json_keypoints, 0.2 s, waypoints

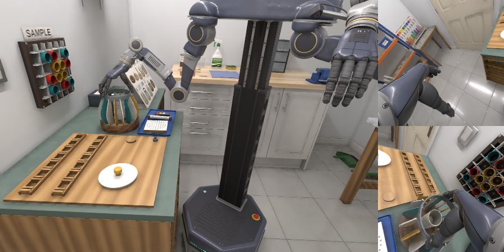R 322 -503 173, 4 4 -100, 95 -31 2, 96, tips 18 -22 118, 22 116 120, 4 116 121, -13 112 119, -29 106 101. L 360 312 359, 0 0 -100, -100 0 0, 96, tips 15 12 123, 21 -106 124, 4 -106 125, -13 -107 122, -28 -104 102. Base. Camera 931 288 485, -76 -48 -44, -55 83 5
{"right": {"points": [317.7, -508.2, 292.3, 267.1, -485.4, 171.2, 377.4, -521.0, 173.9], "thumb": [18.3, -22.2, 118.3], "index": [21.7, 115.9, 119.7], "middle": [4.0, 115.5, 121.1], "ring": [-13.3, 112.1, 119.1], "little": [-28.5, 105.9, 101.3]}, "left": {"points": [360.3, 312.0, 478.8, 302.2, 311.7, 358.8, 418.2, 311.8, 358.7], "thumb": [15.1, 12.0, 123.1], "index": [21.1, -105.7, 124.2], "middle": [4.0, -106.2, 125.3], "ring": [-12.5, -106.9, 121.5], "little": [-28.1, -104.4, 102.2]}, "base": [0.0, 0.0, 0.000]}

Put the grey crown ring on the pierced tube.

{"right": {"points": [318.1, -507.7, 291.1, 267.6, -484.9, 169.8, 378.0, -520.6, 172.7], "thumb": [16.8, -26.7, 115.4], "index": [21.7, 122.0, 115.2], "middle": [4.0, 120.6, 116.5], "ring": [-13.2, 117.3, 115.1], "little": [-28.0, 111.4, 96.8]}, "left": {"points": [360.9, 311.6, 478.5, 302.6, 311.6, 358.7, 418.6, 311.6, 358.4]}, "base": [0.1, 0.1, 0.000]}
